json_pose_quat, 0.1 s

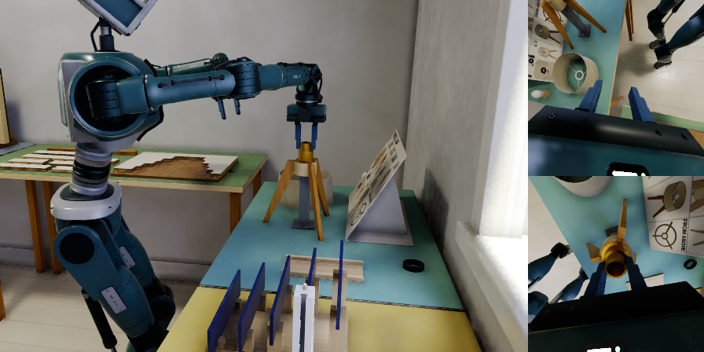R 583 -16 260, 1 0 -100, 89 -45 1, 34. L 408 370 305, 9 -53 -84, -86 39 -34, 48. Base. Camera 171 -1374 553, 20 94 -27, 98 -20 1
{"right": {"position": [0.583, -0.016, 0.260], "rotation": [0.002, 0.852, 0.524, 0.005], "gripper": 0.034}, "left": {"position": [0.408, 0.370, 0.305], "rotation": [0.099, 0.485, -0.828, 0.262], "gripper": 0.048}, "base": [0.000, 0.000, 0.000]}

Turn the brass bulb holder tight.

{"right": {"rotation": [0.000, 0.850, 0.526, 0.001], "gripper": 0.025}, "base": [0.000, 0.000, -0.001]}
